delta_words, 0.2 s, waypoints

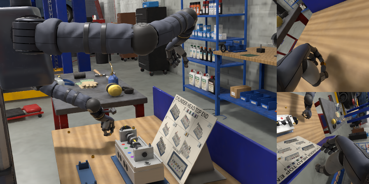R 161 217 1348, 32 92 23, -66 4 75, 44, tips 15 17 124, 21 76 126, 4 76 125, -12 77 122, -27 78 110. L -187 626 1641, 0 100 0, -42 0 -91, 2, tips 18 -34 106, 18 -57 108, 6 -43 68, -10 -40 60, -21 -40 54. Base. Camera 1452, -1 23 97, 100 5 0

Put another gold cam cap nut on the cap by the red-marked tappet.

R right 0 close 1t500500500i500501500m500501500r500499500l500500500 L right 6 up 46 near 15 cw 3 close 2t501494497i501506497m500500497r500499497l500500499 B500500500
